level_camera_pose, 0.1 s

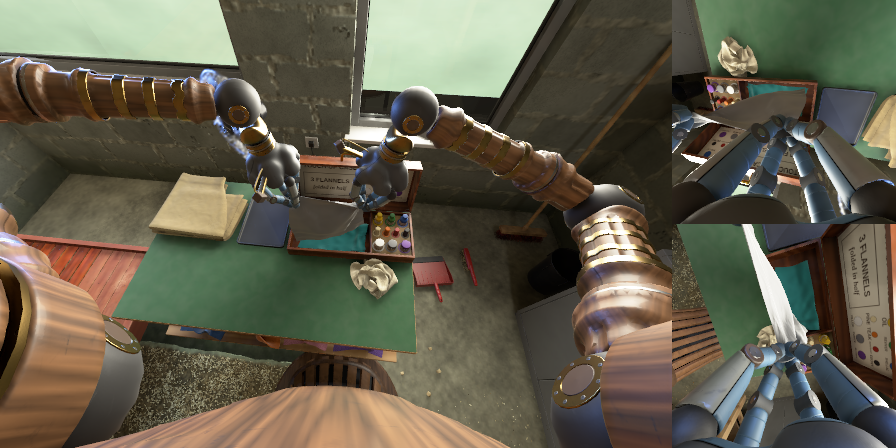R 76 561 422, -22 97 2, 88 19 44, 0, tips 0 -8 180, 10 1 181, 0 11 184, -10 2 183. L -118 560 434, 22 98 -2, -74 15 -66, 0, tips 0 11 181, 12 4 184, -1 -7 182, -11 1 182. Camera 1709, 0 85 53, 100 0 0
R519640355478597502588519544000t500500500i500500500m500500500r500500500 L470640359522598498426515434000t500500500i500500500m500500500r500500500

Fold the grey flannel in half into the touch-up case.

R519640356478597502588519543000t500527481i461500470m500453467r544497468 L470640360t500470480i455496467m501543470r542499469
